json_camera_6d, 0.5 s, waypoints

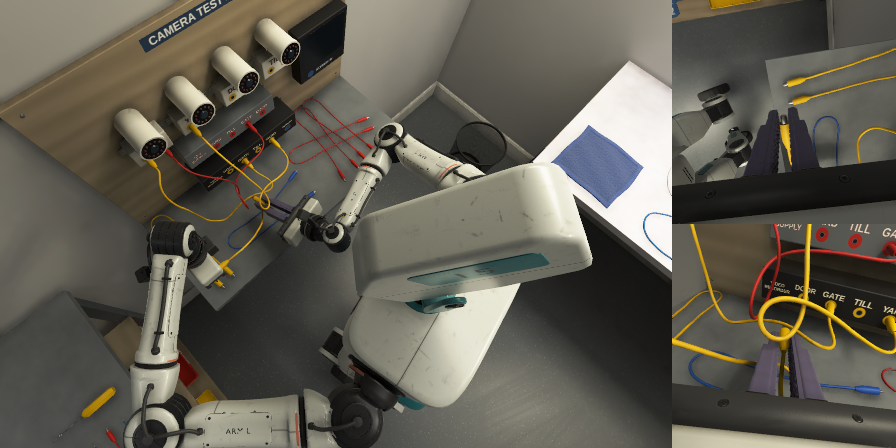R -207 -60 1029, -81 -36 47, 54 -78 31, 13. L -292 115 874, -5 34 94, -69 -69 22, 12. Base. Camera 1038, 4 -34 -94
{"right": {"position": [-0.207, -0.060, 1.029], "rotation": [-0.251, -0.502, -0.828, 0.535, -0.784, 0.314], "gripper": 0.013}, "left": {"position": [-0.292, 0.115, 0.874], "rotation": [-0.718, 0.641, -0.270, -0.694, -0.686, 0.217], "gripper": 0.012}, "base": [0.000, 0.000, 0.000]}

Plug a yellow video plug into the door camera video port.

{"right": {"position": [-0.265, -0.115, 1.049], "rotation": [-0.203, -0.556, -0.806, 0.708, -0.652, 0.272], "gripper": 0.000}, "left": {"position": [-0.302, 0.105, 0.852], "rotation": [-0.983, 0.153, -0.102, -0.179, -0.927, 0.329], "gripper": 0.000}, "base": [0.000, 0.000, 0.000]}
